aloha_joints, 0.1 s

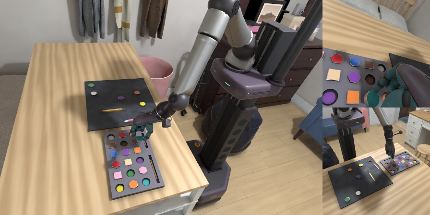R joints -20 56 9 93 89 -33 -45, 606 191 964, 8 8 -99, 88 -47 3, 14, tips 15 27 125, 15 69 125, 7 45 65, -10 42 58, -22 41 52. Torso joints 852. Base. Camera 787 699 1591, -34 -69 -64, -93 33 14
[-0.357, 0.980, 0.150, 1.620, 1.552, -0.574, -0.786, 0.15, 0.015, 0.027, 0.125, 0.015, 0.069, 0.125, 0.007, 0.045, 0.065, -0.010, 0.042, 0.058, -0.022, 0.041, 0.052, 0.852, 0.000, 0.000, 0.000]

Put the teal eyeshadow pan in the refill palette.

[-0.438, 1.053, 0.210, 1.473, 1.653, -0.676, -0.827, 0.00, 0.015, 0.034, 0.123, 0.016, 0.062, 0.124, 0.007, 0.045, 0.065, -0.010, 0.041, 0.058, -0.022, 0.042, 0.052, 0.852, 0.000, 0.000, 0.000]
